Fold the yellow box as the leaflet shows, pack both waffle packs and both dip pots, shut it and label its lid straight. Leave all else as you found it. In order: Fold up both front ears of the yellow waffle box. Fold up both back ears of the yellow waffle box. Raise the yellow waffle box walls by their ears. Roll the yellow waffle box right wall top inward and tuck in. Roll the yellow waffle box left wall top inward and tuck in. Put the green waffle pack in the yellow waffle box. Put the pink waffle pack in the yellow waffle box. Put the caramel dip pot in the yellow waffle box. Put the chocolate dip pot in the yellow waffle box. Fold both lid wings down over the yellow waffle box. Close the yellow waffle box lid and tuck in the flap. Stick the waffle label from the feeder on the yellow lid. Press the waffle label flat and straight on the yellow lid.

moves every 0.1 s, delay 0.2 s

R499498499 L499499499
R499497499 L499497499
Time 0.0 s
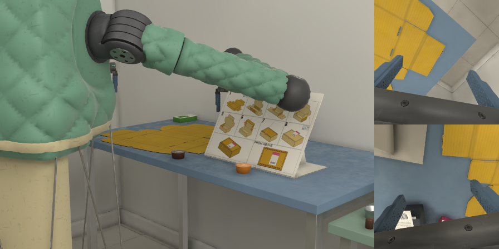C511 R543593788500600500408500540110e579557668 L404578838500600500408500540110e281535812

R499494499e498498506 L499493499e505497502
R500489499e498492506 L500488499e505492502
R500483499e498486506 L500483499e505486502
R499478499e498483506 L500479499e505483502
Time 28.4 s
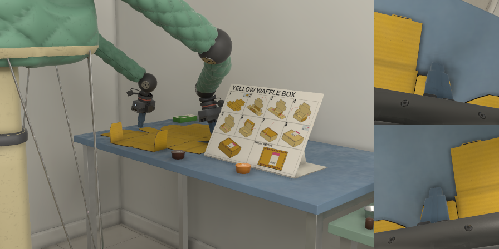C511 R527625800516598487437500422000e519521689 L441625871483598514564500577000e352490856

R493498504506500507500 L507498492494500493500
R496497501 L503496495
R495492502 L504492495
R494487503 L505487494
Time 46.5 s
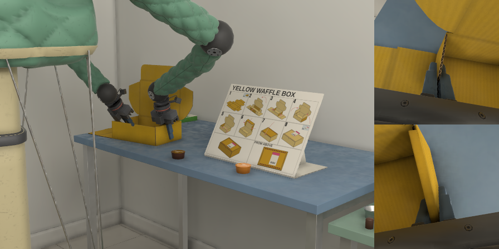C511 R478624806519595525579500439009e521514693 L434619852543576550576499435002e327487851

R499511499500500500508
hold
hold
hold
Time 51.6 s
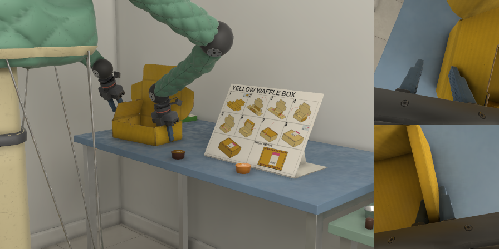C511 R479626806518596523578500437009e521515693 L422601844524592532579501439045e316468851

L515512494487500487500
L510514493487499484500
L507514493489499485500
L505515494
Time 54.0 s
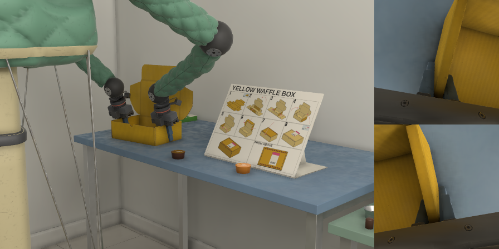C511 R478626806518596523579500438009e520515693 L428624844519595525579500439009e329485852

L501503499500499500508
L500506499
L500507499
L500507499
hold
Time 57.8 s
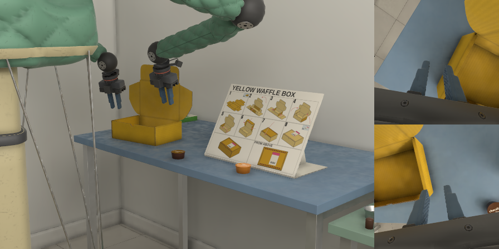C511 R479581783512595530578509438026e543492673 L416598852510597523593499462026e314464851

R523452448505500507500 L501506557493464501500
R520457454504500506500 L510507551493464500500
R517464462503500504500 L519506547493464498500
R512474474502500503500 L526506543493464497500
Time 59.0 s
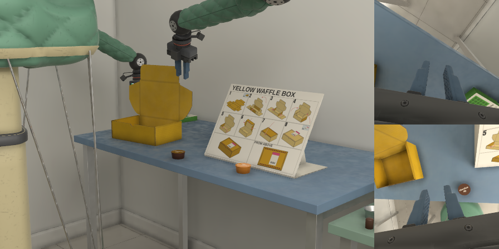C511 R493553754500592540575526440026e558475627 L442605906506600497542500591026e339484856

L552497519500464492500
L554496519501464492500
L557495520502464493500
L558495521503466493500e557522495
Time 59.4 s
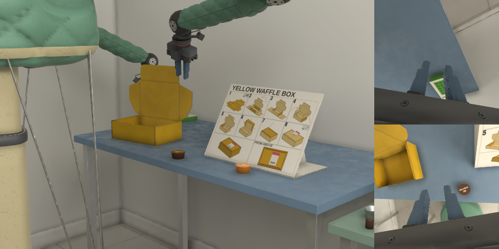C511 R493553754500592540575526440026e558475627 L463604914518598501492501600026e352491856

L559495522504469494500e564520493
L552499522504474495500e565520490
L538507518503481497500e560520487
L521509512503489498500
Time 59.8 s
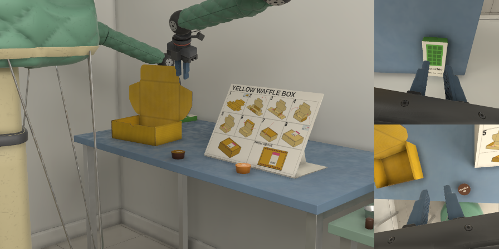C511 R493553754500592540575526440026e558475627 L487604923524596514448501585026e371498855

L508504504502495499500
hold
L497497499
hold
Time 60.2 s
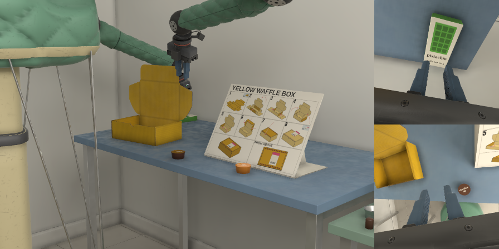C511 R493553754500592540575526440026e558475628 L495607928523595519436500577026e384502852

hold
hold
R501500499
hold
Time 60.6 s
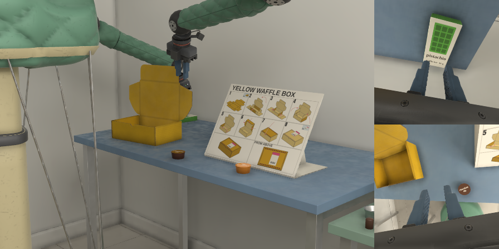C511 R493553754500592540575526440026e558475627 L495607928524595519436500577026e384502852

hold
hold
L499497498500500500540
L499497498500500500540
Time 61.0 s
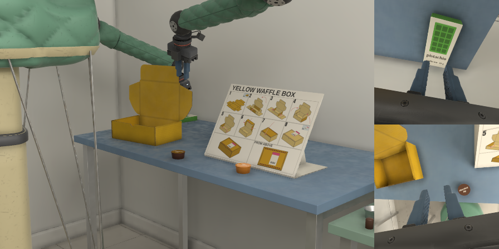C511 R493553754500592540575526440026e558475627 L495607928523595519436500577026e384502852

L500498498501500500539
hold
hold
L499497499
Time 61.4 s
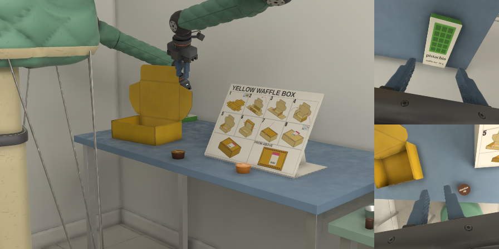C511 R493553754500592540575526440026e558475627 L495607928523595520436500577071e384502852

L499499499
L499504499
L498512499
L498521499
L498525498500501499500
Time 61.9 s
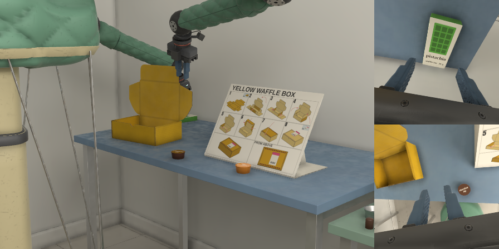C511 R493553754500592540575526440026e558475627 L495608928523595520436500577071e384503852

L499524498
L498520499
L500517498
L498512498
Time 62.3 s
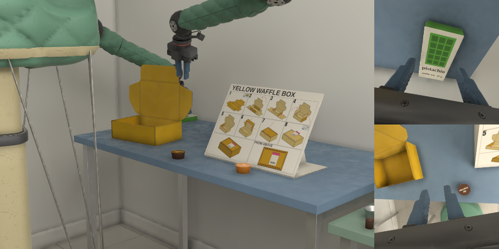C511 R493553754500592540575526440026e558475628 L494618929524595519437500578071e389509849

L499504497
hold
hold
hold
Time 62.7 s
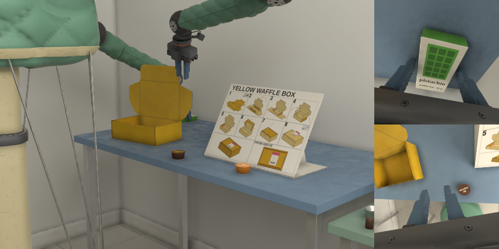C511 R493553754500592540575526440026e558475628 L494624928524595519437500578071e392512846

L500497499500500500497
hold
hold
L499497498501500500497
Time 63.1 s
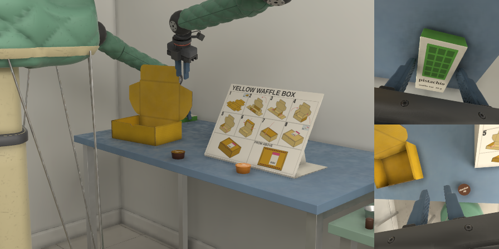C511 R493553754500592540575526440026e558475628 L494624928524595519437500578070e392513846

hold
L499497498500500500497
hold
L499497498500499500497
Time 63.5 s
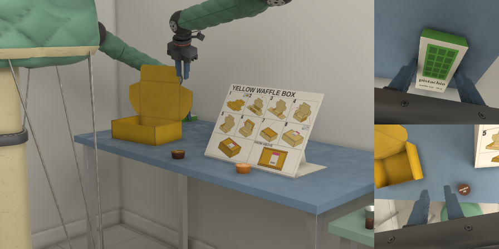C511 R493553754500592540575526440026e558475628 L494624928524595520437500578062e392512846

hold
L499497498500500500497
hold
hold
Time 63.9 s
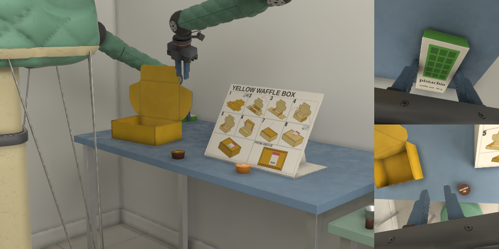C511 R493553754500592540575526440026e558475628 L494624928524595520436500577058e392513846

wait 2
L499493498
L499487498
L496474497
L490462494e485482511
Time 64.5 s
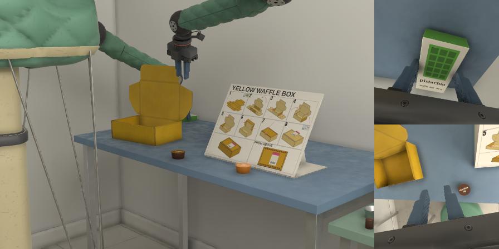C511 R493553754500592540575526440026e558475628 L494623928524595519437500577057e392512846

L478452488501499500500
L468447481
L460446476500498500500
L457447473499497500500
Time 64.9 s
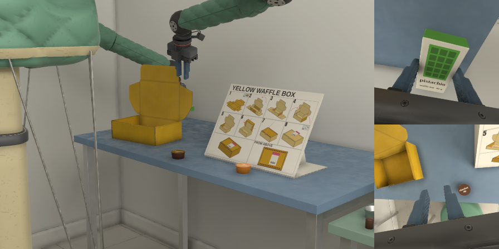C511 R493553754500592540575526440026e558475628 L488609925524595521436499577057e379503852

L455450470499497500500
L455452467499497500500e451465504
L454455465499496500500
L455457464499496500500
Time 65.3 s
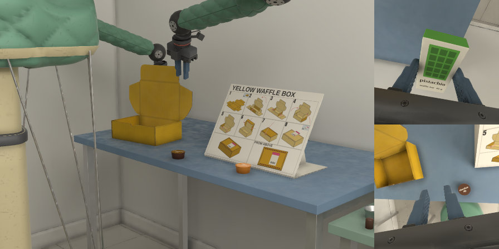C511 R493553754500592540575526440026e558475627 L471588914523595521433500574057e353488857

L453460460500496501500
L453461457500496501500
L453465454499496500500
L456469452499496500500
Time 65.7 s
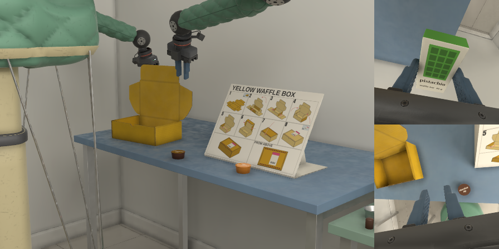C511 R493553754500592540575526440026e558475627 L453572899522595523429499570057e330472856

L457475447499496500500
L461482442499496500500
L468494439500496500500
L475505435500497501500
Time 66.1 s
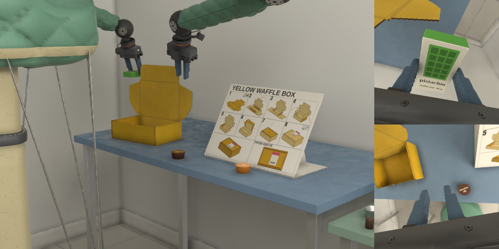C511 R493553754500592540575526440026e558475627 L435561880521595524425500566057e312456850

L488521437499498501500
L499534441499498500500
L512545450
L520551457
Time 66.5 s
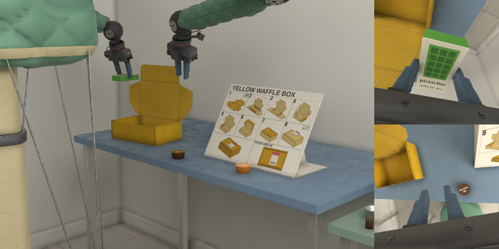C511 R493553754500592540575526440026e558475627 L427565855519595525422499563057e306450847

L525555467
L525557475e544553510
L519563483
L512563491
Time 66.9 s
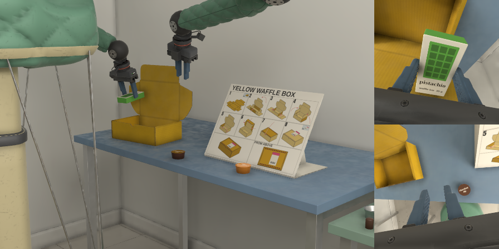C511 R493553754500592540575526440026e558475628 L436587840519595524422500562057e318467852

L503561496
L500552498
L498538499
L499527499
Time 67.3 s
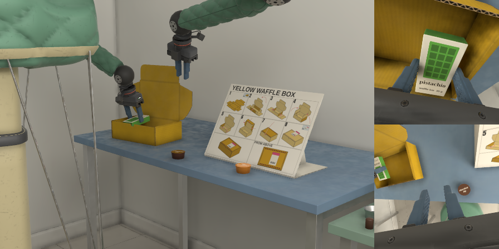C511 R493553754500592540575526440026e558475628 L440613836519595524422500562057e331485853

L500513499
hold
hold
hold
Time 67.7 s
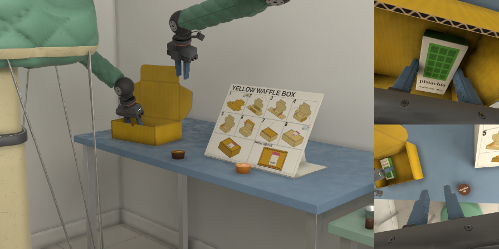C511 R493553754500592540575526440026e558475628 L440623836519595524422500562058e334492852

hold
hold
L499498501
hold
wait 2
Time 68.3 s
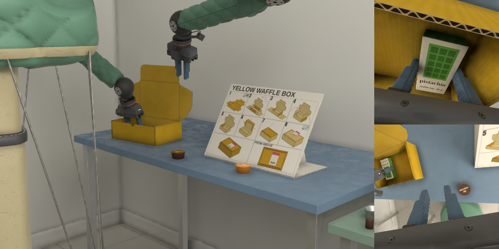C511 R493553754500592540575526440026e558475628 L440623837519595524422500562057e334493852

L500498499500500500507
hold
hold
hold
hold
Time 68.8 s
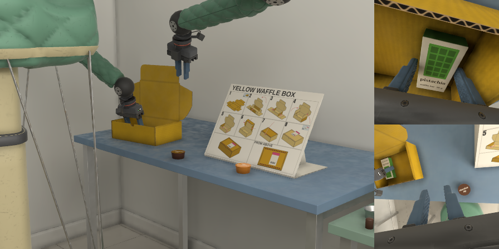C511 R493553754500592540575526440026e558475628 L440623837519595524422500562064e334492852

hold
L499496498
L498492497
L496481494
L493468491e494483503
L491456488
L489448486
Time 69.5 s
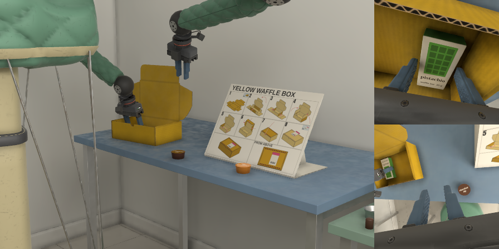C511 R493553754500592540575526440026e558475628 L439620836519595524422500562064e333490852

L497452480500502501500
L513464472499507502500
L532480464497512503500
L546489459496517504500e540527505
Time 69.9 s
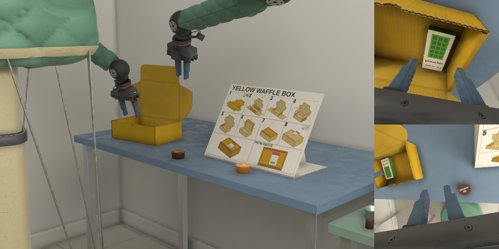C511 R493553754500592540575526440026e558475627 L436601831519595524422500563064e326479853

L553495457495521505500e551532504
L556497457495525506500e560533502
L558500459496528508500
L561501462496530509500
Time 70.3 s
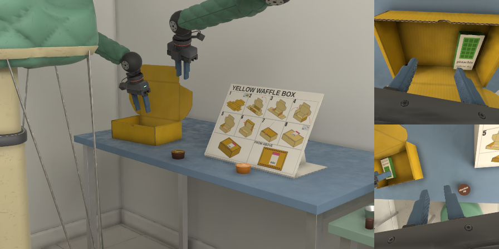C511 R493553754500592540575526440026e558475628 L453596815518597515438500579064e339488855

L563502468497531509500
L564503475498531509500
L567505483499533510500e586516487
L568505493500533511500e587509484
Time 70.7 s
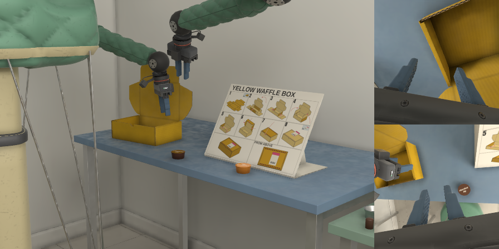C511 R493553754500592540575526440026e558475628 L478597801510599503476499597064e367500854

L570504503502534510500e586505480
L567503512503533510500e580503476
L564502522504533509500e574497475
L562501530505532508500e570495473
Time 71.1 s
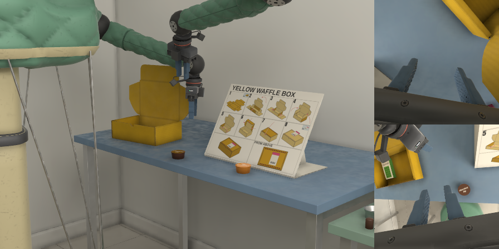C511 R493553754500592540575526440026e558475628 L506600797496600501523500597064e400505848

L560500537506530507500e565494471
L557500542507528506500e560494470
L553500546507526505500e555494469
L551500549507524504500e551497467
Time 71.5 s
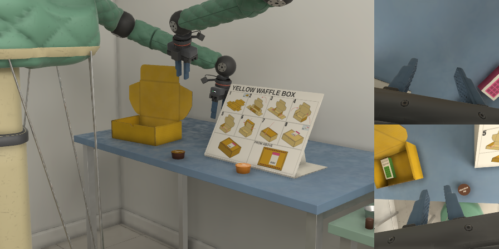C511 R493553754500592540575526440026e558475628 L533601809486598511563500578064e427502839

L545501549506519503500e546500466
L541502548505514501500e544504464
L534506542503508500500
L524512533502504500500
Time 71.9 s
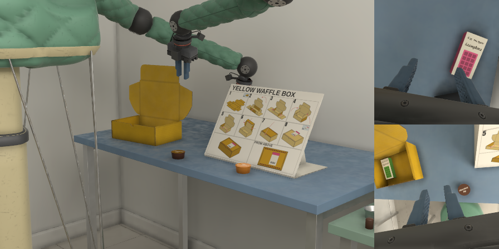C511 R493553754500592540575526440026e558475628 L554602828484596524585501553064e445499828

L513513520
L504507510
hold
hold
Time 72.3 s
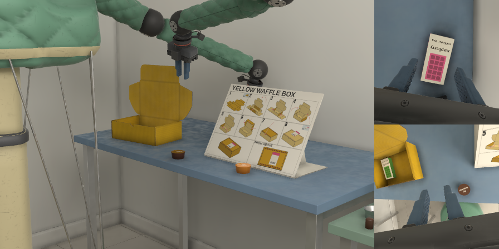C511 R493553754500592540575526440026e558475628 L566606842485595527589501546064e457501817

hold
L498504499500500499507
L499510499
L498520500
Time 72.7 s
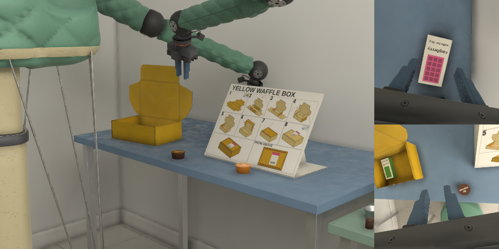C511 R493553754500592540575526440026e558475628 L566606843486595528589500546064e457501817

L498525500
L497526499
L498520499
L498517498
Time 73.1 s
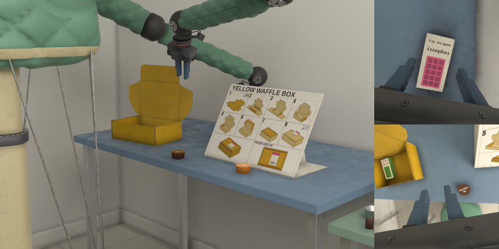C511 R493553754500592540575526440026e558475628 L566615843486595527589500546071e458506813

L497516499
L497509498
hold
hold
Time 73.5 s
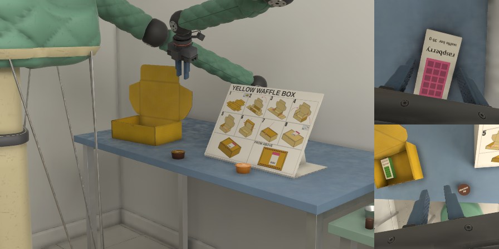C511 R493553754500592540575526440026e558475628 L566624843486595527589500546071e461512806

hold
L498497499500500500497
hold
L498497498500500500497
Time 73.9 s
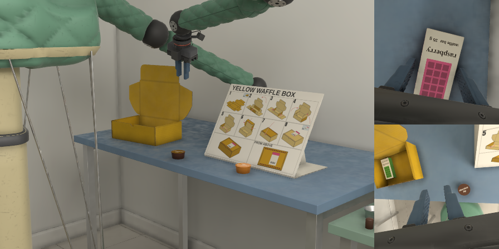C511 R493553754500592540575526440026e558475628 L565625843486595527589499546071e461512806

hold
L498497498500500500497
hold
L498496498500500499497
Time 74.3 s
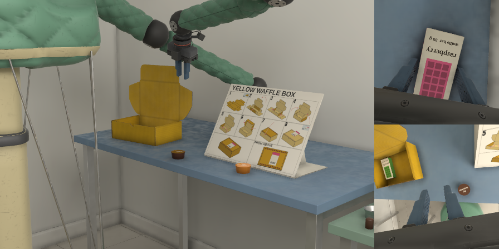C511 R493553754500592540575526440026e558475628 L565625843486595527589500546062e461512805

hold
L498497499501500500497
L498497499
L498497499500500500497
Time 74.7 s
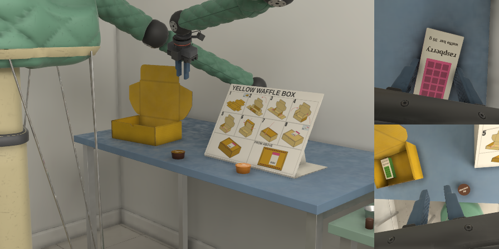C511 R493553754500592540575526440026e558475628 L565624843487595527589499546058e461512806

hold
hold
hold
L498493498
L497487498
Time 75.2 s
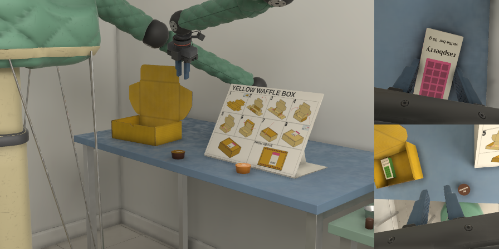C511 R493553754500592540575526440026e558475628 L565624843486595528588499547057e461512805

L493475496e499489508
L486466491e489482523
L475465481500502500500
L465473472500504500500
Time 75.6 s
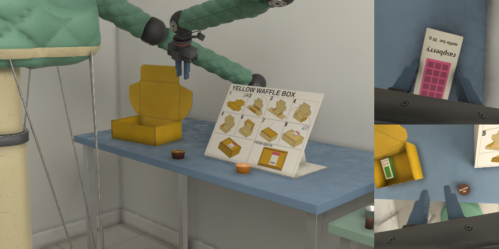C511 R493553754500592540575526440026e558475628 L564619842486595528589499546057e458509811

L458479464500508500500
L453481455499514500500e467490530
L450483448499520501500e467489527
L448485445500524501500e470490523
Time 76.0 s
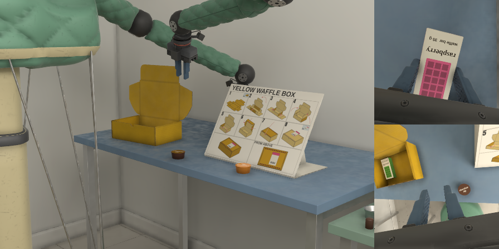C511 R493553754500592540575526440026e558475628 L550608830490595529592498539057e443501829

L447487445500526501500e472492519
L446488448500528501500e474491517
L441489452500529501500
L436489459500530501500
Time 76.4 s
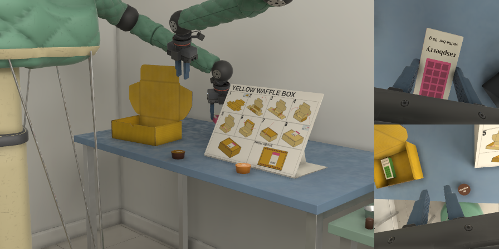C511 R493553754500592540575526440026e558475628 L529603809499595531600499506057e428495841

L433489472499529501500
L429489488499528501500e451483522
L428491505500525501500e442479523
L430492520500522500500e434478521
